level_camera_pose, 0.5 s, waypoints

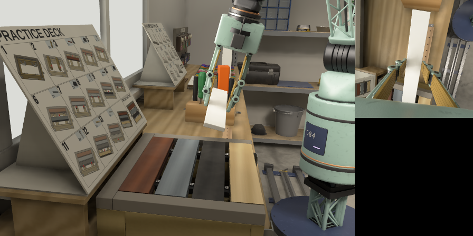R 131 228 985, -20 97 11, 97 22 -13, 54. Base. Camera 388, 1 28 96, 100 -3 0
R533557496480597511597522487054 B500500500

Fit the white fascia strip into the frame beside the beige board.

R543555457431568524569572494045
